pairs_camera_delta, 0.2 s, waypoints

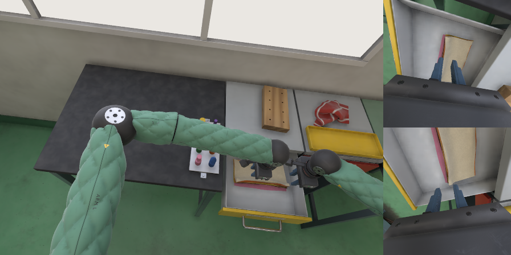R 424 213 884, -7 47 88, 9 -88 48, 30. L 257 180 877, -7 47 88, 9 -88 47, 20. Base. Camera 1709, 7 -51 -86

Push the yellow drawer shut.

R: position x=-25 y=+48 z=-40 rotation rx=+0.7 ry=+0.2 rz=+0.0 | L: position x=-9 y=-35 z=-74 rotation rx=+0.3 ry=+0.0 rz=+0.0 grip=+40 | base forward=+0 left=-1 turn_left=+0.0
